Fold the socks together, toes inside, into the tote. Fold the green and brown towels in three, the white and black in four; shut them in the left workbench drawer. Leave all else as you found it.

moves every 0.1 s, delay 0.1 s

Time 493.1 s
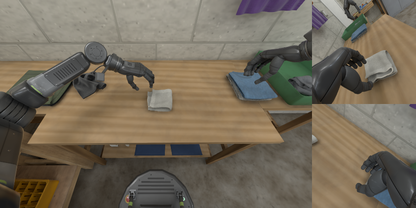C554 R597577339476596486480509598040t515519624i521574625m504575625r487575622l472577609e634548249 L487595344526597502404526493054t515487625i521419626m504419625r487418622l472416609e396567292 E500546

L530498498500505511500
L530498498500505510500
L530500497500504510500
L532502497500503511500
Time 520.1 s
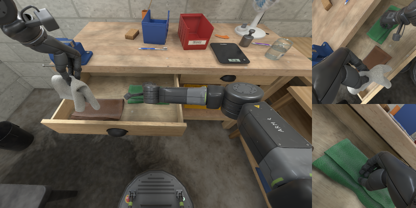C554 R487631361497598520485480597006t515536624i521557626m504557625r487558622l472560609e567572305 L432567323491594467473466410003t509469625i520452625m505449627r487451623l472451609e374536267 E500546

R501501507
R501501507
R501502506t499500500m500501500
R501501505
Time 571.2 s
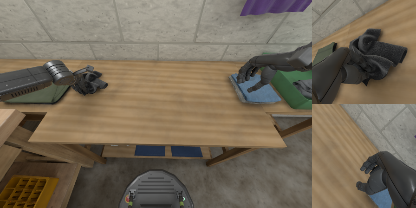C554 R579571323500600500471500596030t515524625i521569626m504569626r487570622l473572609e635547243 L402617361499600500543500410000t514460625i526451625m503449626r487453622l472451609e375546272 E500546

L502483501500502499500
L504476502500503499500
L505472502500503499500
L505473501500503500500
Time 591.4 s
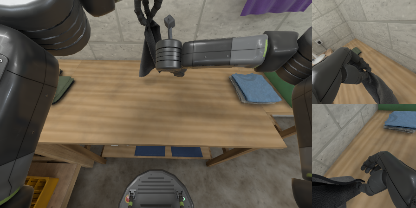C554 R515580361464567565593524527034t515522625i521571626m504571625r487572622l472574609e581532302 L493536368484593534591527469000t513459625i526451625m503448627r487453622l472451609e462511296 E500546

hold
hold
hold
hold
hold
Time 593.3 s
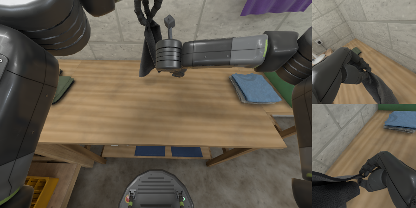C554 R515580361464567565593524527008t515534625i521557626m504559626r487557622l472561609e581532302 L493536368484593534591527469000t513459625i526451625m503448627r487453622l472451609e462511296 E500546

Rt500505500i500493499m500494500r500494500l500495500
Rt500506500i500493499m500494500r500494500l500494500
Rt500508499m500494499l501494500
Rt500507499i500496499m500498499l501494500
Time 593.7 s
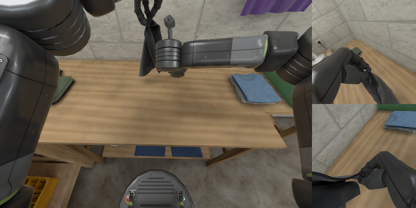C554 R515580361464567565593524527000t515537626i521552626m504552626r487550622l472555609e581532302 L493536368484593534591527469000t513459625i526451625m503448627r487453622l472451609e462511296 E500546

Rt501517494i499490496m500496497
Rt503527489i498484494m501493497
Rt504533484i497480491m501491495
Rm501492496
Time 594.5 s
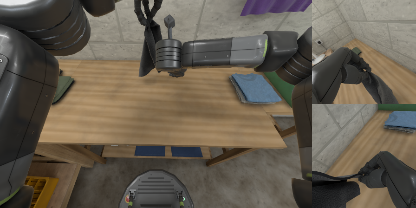C554 R515580362464567565593524527000t515541625i523551626m504549625r487547622l473549609e581532302 L493536368484593534591527469000t513459625i526451625m503448627r487453622l472451609e462511296 E500546

hold
R498499499
hold
hold
hold
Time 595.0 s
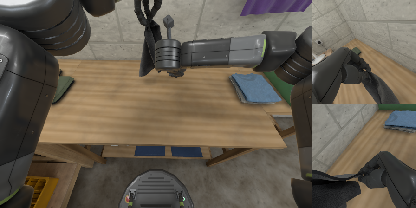C554 R514580362464567565593524527000t515541625i523551626m504549625r487547622l473549609e580532302 L493536368484593534591527469000t513459625i526451625m503448627r487453622l472451609e462511296 E500546

R499499499
R498499499
hold
hold
R499499499
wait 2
R501498499500497499500 L498499499500503500500
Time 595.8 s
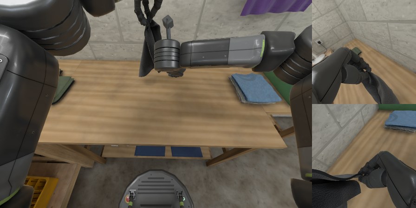C554 R514580362464567565593524527000t515541625i523551626m504549625r487547622l473549609e580532302 L493536368484593534591527469000t513459625i526451625m503448627r487453622l472451609e462511296 E500546

R504497500500493497500 L497500499499506501500
R508494501500489494500 L496500498498510502500
R510493501500487492500 L496501498497514502500
R511492501500486492500 L495501498497515502500
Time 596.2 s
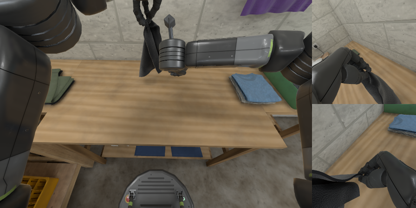C554 R516579362461569561591519536000t515541625i523552626m504549625r487547622l473549609e583532301 L493537368485593533587528460000t513459625i526451625m503448627r487453622l472451609e459510297 E500546

R511492501500485492500 L494501499497516502500
R511491501500484492500 L495501499497515502500
R511489502501484492500 L495501499497516502500
R511489502501485492500 L496501499498516502500
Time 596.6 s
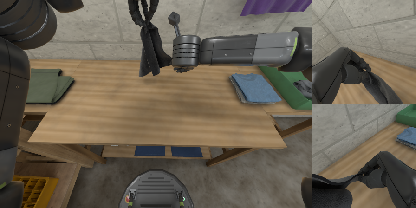C554 R520577363457574553584510554000t515541625i523552626m504549625r487547622l473549609e591529297 L491538368489594532576529442000t514459625i526451625m503448627r487453622l472451609e449509297 E500546

R511488502500485492500 L495501499498516502500
R511487502500485492500 L495501499497515502500e479498498
R511486502500485492500 L495501499497515503500
R510486502501485492500 L495501499497515503500
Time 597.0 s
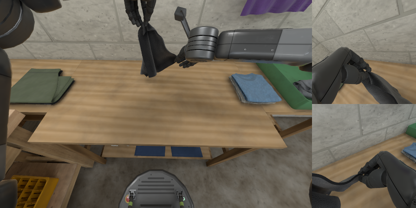C554 R525573363456578544572501570000t515541625i523552626m504549625r487547622l473549609e598527292 L490539368493595531561528426000t514459625i526451625m503448627r487453622l472451609e440508297 E500546

R510485503500485492500t504529486 L495502499497515502500
R509484503500485491500 L495502499497515502500
R508483503501485492500 L495501499497516502500
R507483502501485492500 L495501499497516502500
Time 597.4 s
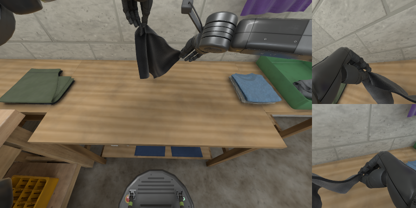C554 R529567364457583535556494582000t515541625i523552626m504549625r487547622l473549609e603525287 L489540368495596528544527415000t514459625i526451625m503448627r487453622l472451609e432509297 E500546

R507482503500485492500e508492490 L495501499497516502500t505470486
R506482503500485492500e503491493 L496501499498515502500
R505482503500484492500 L495501499498515502500
R503482502500484492500 L495502499497515502500e485504498
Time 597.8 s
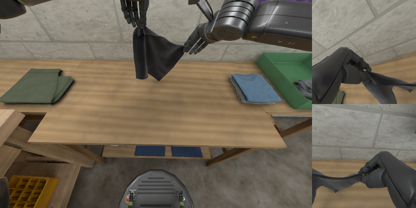C554 R532561366459587527538489592000t515541625i523552626m504549625r487547622l473549609e606522284 L487541368498597526525525406000t514459625i526451625m503448627r487453622l472451609e425510296 E500546

R502481503501485491500 L495502499497515502500
R501482503501485491500 L495501499497516502500
R501482502501485492500 L496501499498516503500
R500482503500485492500 L495501500497516503500
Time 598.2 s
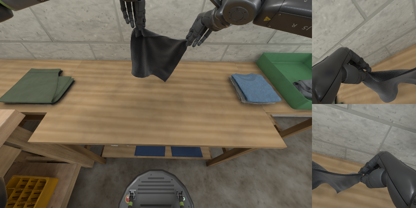C554 R533555367465591520517486598000t515541625i523552626m504549625r487547622l473549609e607520282 L486542368500598522504522402000t514458625i526451625m503448627r487453622l472451609e419512295 E500546

R500482502500485492500 L496501499497515502500
R499483502500485492500 L496501499497515502500
R498484502500484492500 L496502499498515502500
R496485502500484492500 L496501499498516502500
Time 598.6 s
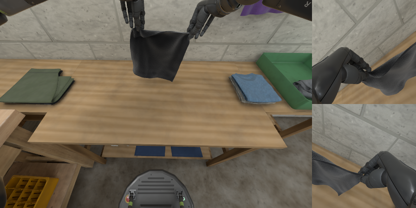C554 R533549368471595513496485599000t515541625i523552626m504549625r487547622l473549609e606519283 L485543368500598518483518403000t514458625i526451625m503448627r487453622l472451609e414515295 E500546

R496486502501485492500 L495501500497515502500
R496488501501488493500 L496500500497512502500e497503500
R497491500500491495500 L498500499498509501500
R499494499
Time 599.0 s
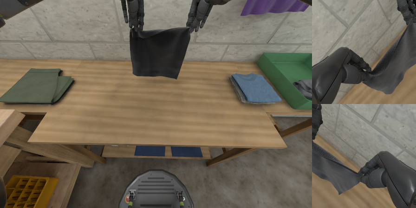C554 R532544369479597508476486596000t515541625i523552626m504549625r487547622l473549609e603518285 L484543368500599514466514407000t514458625i526451625m503448627r487453622l472451609e411518295 E500546

R500496499500498499500
hold
L499499499
L499499499
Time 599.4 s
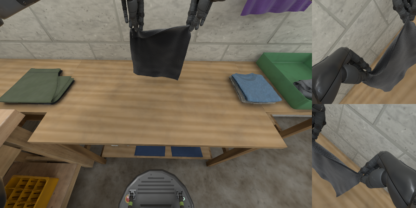C554 R532543369480598508473487596000t515541625i523552626m504549625r487547622l473549609e602518285 L483544368501599514463513408000t514458625i526451625m503448627r487453622l472451609e411518295 E500546

hold
hold
hold
hold
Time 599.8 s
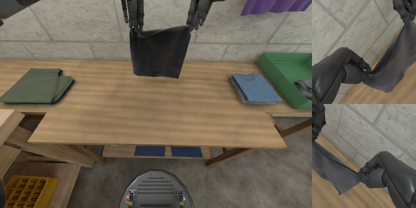C554 R532543369480598508473487596000t515541625i523552626m504549625r487547622l473549609e602518285 L483544368501599514463513408000t514458625i526451625m503448627r487453622l472451609e411518295 E500546

R500499499
hold
hold
hold
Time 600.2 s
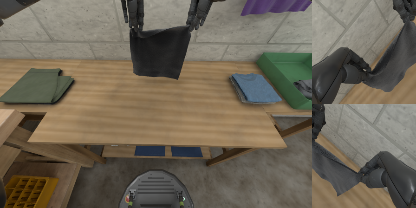C554 R532544369480598508473487596000t515541625i523552626m504549625r487547622l473549609e602518285 L483544368501599514463513408000t514458625i526451625m503448627r487453622l472451609e411518295 E500546

hold
hold
R500499498
hold
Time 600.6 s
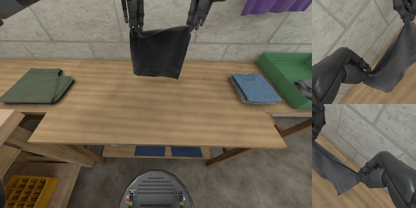C554 R532544369480598508474487596000t515541625i523552626m504549625r487547622l473549609e602518285 L483544368501599514463513408000t514458625i526451625m503448627r487453622l472451609e411518295 E500546

hold
R500499499 L500500499
R503503499 L503505499500500501500
R507508498 L507513498
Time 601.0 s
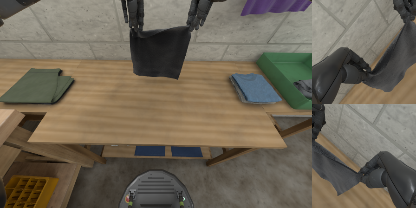C554 R532544369480598508473487596000t515541625i523552626m504549625r487547622l473549609e602518285 L483544368501599514463513408000t514458625i526451625m503448627r487453622l472451609e411518295 E500546

R511514497 L511521497
R513517496499500500500 L514526496499500500500
R513518494 L514527494498501500500
R513517492499500500500e512507493 L513526492
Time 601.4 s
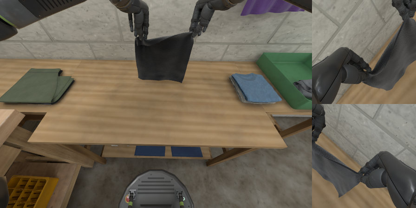C554 R537549368480598507474488596000t515541625i523552626m504549625r487547622l473549609e605521284 L488552368500599513463512408000t514458625i526451625m503448627r487453622l472451609e412521296 E500546

R511517491499500500500e511506493 L510525491499500500500
R510516490e510505493 L509522490499500500500
R508516488499500499500 L508521488
R507516486 L507519486499500500500e500503501
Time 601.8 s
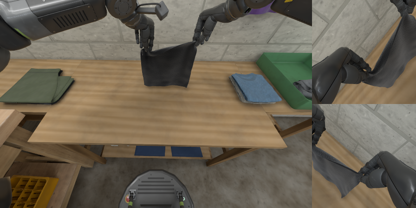C554 R541556365480598506474489596000t515541625i523552626m504549625r487547622l473549609e610523281 L492562364500599511463510408000t514458625i526451625m503448627r487453622l472451609e413524298 E500546

R505515481498500500500 L506517481499500500500
R505514476 L504514477
R505514471 L504514472499500500500
R503514470499500500500 L503514472499500500500
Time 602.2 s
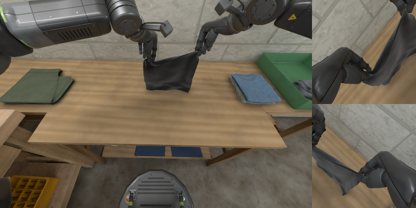C554 R543563357480598504474491596000t515542625i523552626m504549625r487547622l473549609e615526277 L495569357500599510463510408000t514458625i526451625m503448627r487453622l472451609e412525298 E500546

R501514471 L502514472498500500500
R500515472498500499500 L500515473498500500500
R500515473497500499500 L499514474497500500500
R500515473497500500500 L499515475497500500500e495501498
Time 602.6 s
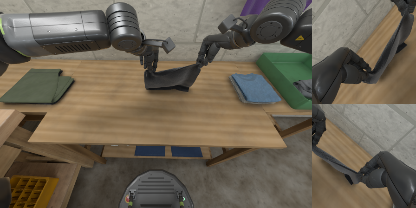C554 R544569347480598503474492596000t515542625i523552626m504549625r487547622l473549609e620529271 L495575347500600508463508407000t514458625i526451625m503448627r487453622l472451609e410527298 E500546

R500515474497500500500 L499514476497500500500
R499515474497500500500 L500514476497500500500
R499516474496500500500 L499515476496500500500
R499516474496500500500 L499516476496501500500
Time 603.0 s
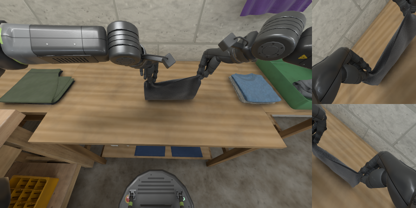C554 R544575337480598499474496597000t515542625i523552626m504549625r487547622l473549609e624531267 L495581338500600504463504407000t514458625i526451625m503448627r487453622l472451609e408528298 E500546

R499517475496500500500 L499516477496501500500
R499516475497499500500 L499516477497500500500
R499517475496499500500e505504491 L499516478496500500500
R500517476495500500500 L500517477495500500500e502506502
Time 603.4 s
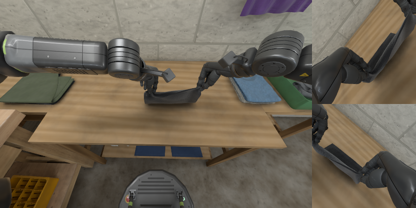C554 R544582327480598495474500597000t515542625i523552626m504550625r487547622l473549609e627535263 L495587329500600500463500407000t514458625i526451625m503448627r487453622l472451609e407531298 E500546

R499518477494500500500 L500518478494500500500e501505502
R499518477494500500500 L499517479494500500500
R500519477494500500500 L499519479494500500500
R500518478494500499500 L499517480494500500500
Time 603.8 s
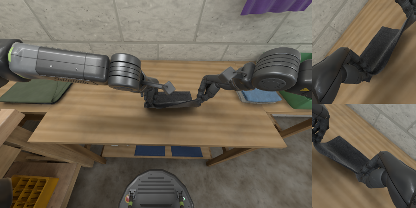C554 R544589318480597487474507596000t515542625i523552626m504550625r487547622l473549609e628536260 L495594321500600492463493408000t514458625i526451625m503448627r487453622l472451609e407532298 E500546

R499515482495500499500 L499515483495500500500
R499511487496500500500 L499510488497500500500
R499505493 L499505493
hold
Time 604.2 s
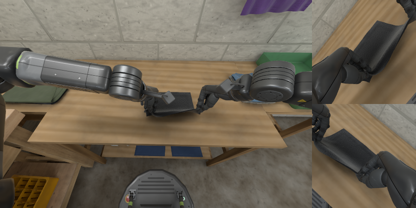C554 R544595312480596481474513596000t515542625i523552626m504550625r487547622l473549609e629538259 L495600315500599487463487408000t514458625i526451625m503448627r487453622l472451609e407536299 E500546

hold
R499499499
hold
R499498502499500499500 L499498502499500500500
R499496508498500498500 L500497505497500500500
R499494515496500498500 L501495511494500500500
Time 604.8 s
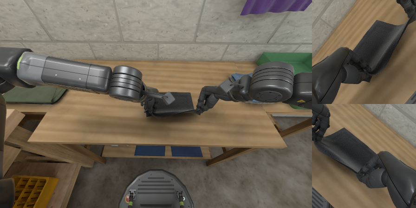C554 R544595312480596480474514596000t515542625i523552626m504550625r487547622l473549609e629539259 L495600315499599486463487408000t514458625i526451625m503448627r487453622l472451609e407536299 E500546

R500494522494500497500 L501494516492500499500
R499494525492500496500 L501494519491500499500
R499495527491500496500e482488527 L500495520490500499500
R499497526491499496500e482490526 L500497520490500499500
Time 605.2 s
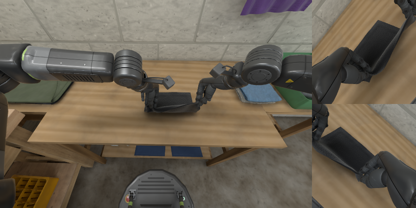C554 R545593320484595472475524594000t515542625i523552626m504550625r487547622l473549609e625536266 L496598321500597475463477410000t514458625i526451625m503448627r487453622l472451609e408536299 E500546

R500500526492499496500e480491526 L501499521491500499500
R500503526492500496500 L501502521491500500500
R500504527491500496500 L500503522490500500500
R500507527491500497500 L499505522490500500500
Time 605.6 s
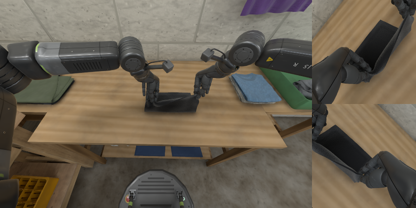C554 R545594331489591461476536590000t515542625i523552626m504550625r487547622l473549609e618532276 L497598329500593463463465414000t514458625i526451625m503448627r487453622l472451609e411538301 E500546

R499509525491499497500 L500507522490500500500
R499510524492499496500 L500507521491500500500e516509507
R499510523492499496500 L500508520491500500500e518508507
R500513523492499496500 L499511519492500500500
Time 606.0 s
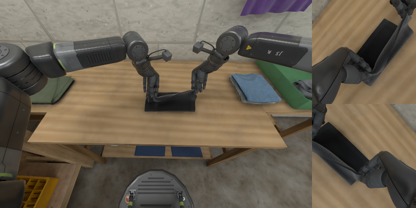C554 R545597340494586450477548585000t515542625i523552626m504550625r487547622l473549609e609533285 L497601337500587450463454419000t514458625i526451625m503448627r487453622l472451609e416542304 E500546

R500515522492498497500 L499513519492500500500
R499518521493498497500 L499515518492500500500
R499518519493498497500 L499515517492500500500
R499519517494498497500 L499516515492500500500
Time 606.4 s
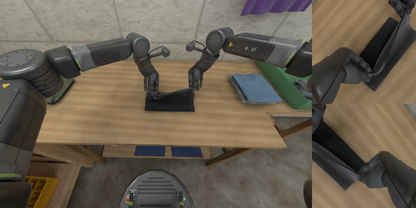C554 R546604348498581441477557579000t515542625i523552626m504550625r487547622l473549609e599537294 L497606344500581441463445425000t514458625i526451625m503448627r487453622l472451609e423547306 E500546

R499520515494499498500 L499516513494500500500
R499519512495500499500 L499515510495500500500
R499515508497500500500 L499511506497500500500
R499509504498500500500 L500507503
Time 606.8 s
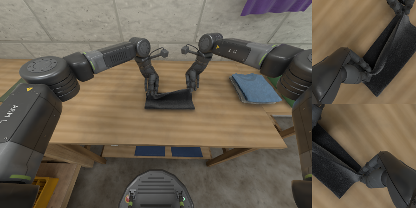C554 R546611354501575434477564573000t515542625i523552626m504550625r487547622l473549609e590543300 L497612349500575434463439430000t514458625i526451625m503448627r487453622l472451609e431552307 E500546

hold
R500500499 L499500499500500500500
L499499499
R500499499
